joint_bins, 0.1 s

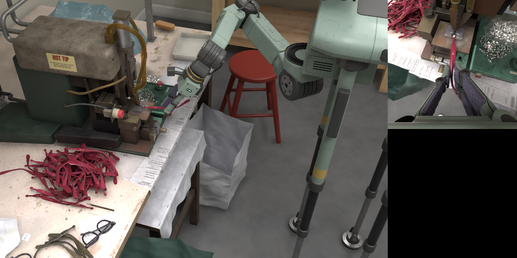R joints 49 102 -70 138 -100 83 74, 628 166 865, 53 19 -82, 33 -94 -1, 8. Torso joints 525. Camera 193 1242 1807, 23 -71 -67, -95 -30 0

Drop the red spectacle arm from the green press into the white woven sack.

129 128 130 131 130 129 130 1 128
